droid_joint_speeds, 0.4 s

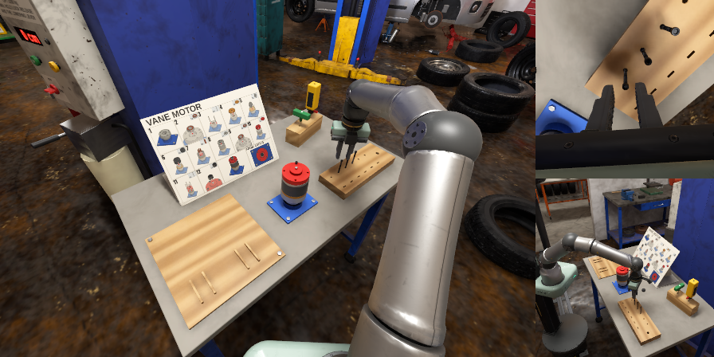R joints 23 47 28 68 -21 71 10, 673 -83 105, -1 0 -100, -9 -100 0, 23. Torso joints 489. Base. Head 2 45. Camera 14 153 645, 70 3 -71, 4 -100 0

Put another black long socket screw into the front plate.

[0.00, 0.01, -0.01, 0.00, 0.00, -0.02, 0.00, 0.79, 0.000, 0.000, 0.000, 0.000, 0.00, 0.00]
